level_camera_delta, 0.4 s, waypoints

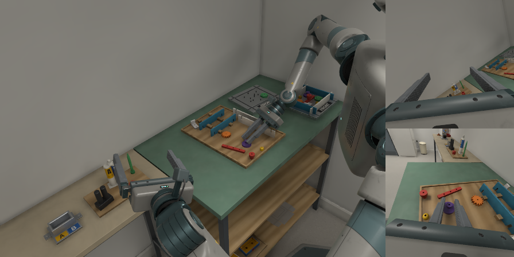R 170 856 1068, -75 57 -33, -40 0 92, 29. L -167 488 561, -40 7 91, 88 30 36, 128. Base. Camera 901, -5 59 81, 100 9 0

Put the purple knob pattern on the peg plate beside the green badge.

R500503500500500500484 L500500500500500500500 B500500500
